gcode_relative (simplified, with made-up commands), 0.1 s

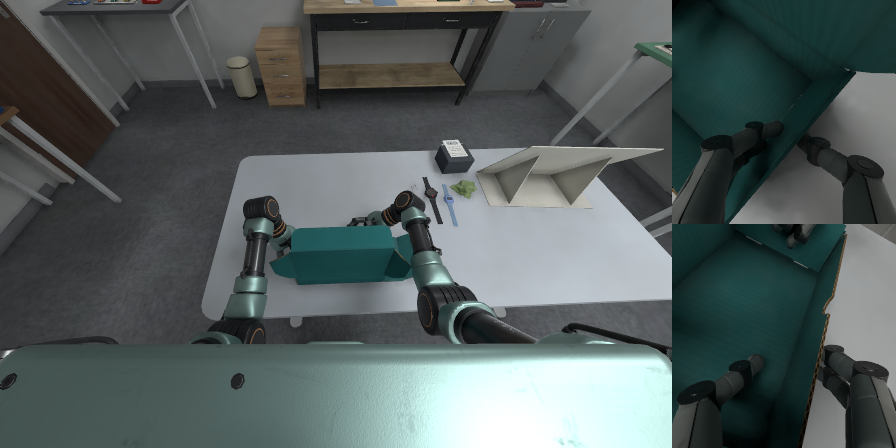R 516 -70 27, -6 65 -75, 87 40 28, 43, tips 0 -30 145, 12 31 146, -12 31 147. L 431 122 42, -17 -32 -93, -63 77 -15, 20, tips 0 20 142, 12 -8 141, -12 -25 146. Base. Head 0 57. Camera 117 0 741, 54 0 -84, 0 -100 0

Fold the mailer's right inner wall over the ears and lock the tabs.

T1 G91 G1 X0.0 Y0.0 Z0.0 A0.0 B0.0 C0.0 S55.6
T2 G91 G1 X1.3 Y0.4 Z-1.0 A-0.4 B-2.3 C-2.0 S1.8
T2 M100 (thumb) 0.0 -1.7 -1.1
T2 M100 (index) 0.0 2.7 -1.7
T2 M100 (middle) 0.0 2.2 -1.0
